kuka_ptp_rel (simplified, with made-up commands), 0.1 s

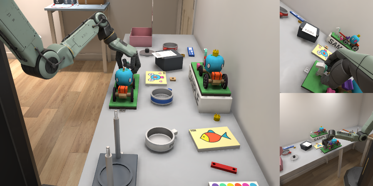R joints -102 21 86 -34 -92 63, 63 593 59, 0 0 -100, 84 55 0, 24, tips 19 35 149, 31 77 150, 9 77 150, -13 48 78. Torso joints 654. Base. Camera 802 -231 558, -55 68 -49, 78 63 0

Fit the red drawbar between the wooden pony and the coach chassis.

PTP_REL {A1 0.01, A2 0.42, A3 1.47, A4 -0.06, A5 -1.56, A6 -1.07}
